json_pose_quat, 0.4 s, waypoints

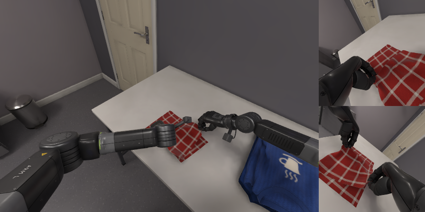R 495 -240 896, 17 17 -97, 72 65 24, 0, tips 15 44 122, 21 54 126, 4 53 124, -12 50 122, -28 52 109. L 469 -50 889, 11 -22 -97, -90 -44 0, 0, tips 16 -44 122, 21 -57 125, 5 -56 124, -12 -54 122, -28 -55 109. Base. Head -3 45. Camera 74 -7 1485, 71 -4 -71, -5 -100 0
{"right": {"position": [0.495, -0.240, 0.896], "rotation": [0.042, 0.401, 0.908, 0.112], "gripper": 0.000, "thumb": [0.015, 0.044, 0.122], "index": [0.021, 0.054, 0.126], "middle": [0.004, 0.053, 0.124], "ring": [-0.012, 0.050, 0.122], "little": [-0.028, 0.052, 0.109]}, "left": {"position": [0.469, -0.050, 0.889], "rotation": [0.064, 0.841, -0.527, 0.104], "gripper": 0.000, "thumb": [0.016, -0.044, 0.122], "index": [0.021, -0.057, 0.125], "middle": [0.005, -0.056, 0.124], "ring": [-0.012, -0.054, 0.122], "little": [-0.028, -0.055, 0.109]}, "base": [0.000, 0.000, 0.000], "head": [-0.051, 0.781]}

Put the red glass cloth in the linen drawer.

{"right": {"position": [0.473, -0.248, 0.897], "rotation": [0.057, 0.414, 0.897, 0.142], "thumb": [0.017, 0.054, 0.118], "index": [0.020, 0.046, 0.122], "middle": [0.004, 0.053, 0.123]}, "left": {"position": [0.469, -0.050, 0.890], "thumb": [0.017, -0.052, 0.118], "index": [0.020, -0.050, 0.122], "middle": [0.005, -0.055, 0.123], "little": [-0.028, -0.056, 0.109]}}
